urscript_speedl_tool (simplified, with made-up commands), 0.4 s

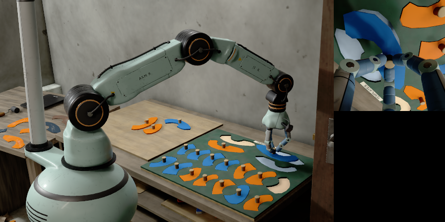R 342 735 1483, -4 100 1, -97 -5 24, 11, tips 0 -13 146, 12 7 146, -12 6 146. Base. Camera 817, -2 36 93, 100 6 0

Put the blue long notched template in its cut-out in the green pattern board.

speedl(in_tool([0.003, 0.007, 0.058, 0.07, -0.02, -0.02]), a=5)
rq_move(255)
set_thumb([0.000, 0.000, 0.000])
set_index([0.000, 0.000, 0.000])
set_middle([0.000, 0.000, 0.000])
set_base([0.000, 0.001, 0.000])
